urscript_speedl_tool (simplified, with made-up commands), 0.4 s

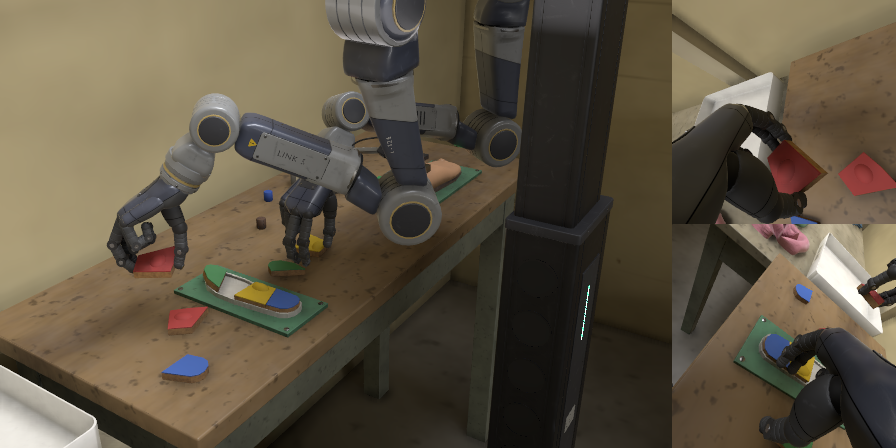R -46 565 1110, -1 100 1, -58 0 -81, 57, tips 15 11 125, 24 82 125, 6 83 125, -10 41 65, -22 39 59. L -276 505 962, 2 100 -7, 100 -3 -3, 52, tips 14 -12 124, 24 -80 126, 6 -79 125, -11 -43 56, -22 -42 51. Base. Camera 645, -1 42 91, 100 2 0

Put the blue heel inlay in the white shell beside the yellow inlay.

right: speedl(in_tool([-0.007, -0.253, -0.044, -0.01, 0.02, 0.27]), a=5)
right: rq_move(103)
right: set_thumb([0.000, 0.000, 0.000])
right: set_index([0.000, 0.000, 0.000])
right: set_middle([0.000, 0.000, 0.000])
right: set_ring([0.000, 0.000, 0.000])
right: set_little([-0.001, 0.000, 0.003])
left: speedl(in_tool([0.090, 0.058, 0.045, -0.11, -0.15, -0.57]), a=5)
left: rq_move(156)
left: set_thumb([0.000, 0.000, 0.000])
left: set_index([0.000, 0.000, 0.000])
left: set_middle([0.000, 0.000, 0.000])
left: set_ring([0.000, 0.000, 0.000])
left: set_little([0.000, 0.000, 0.000])
set_base([0.000, 0.000, 0.000])
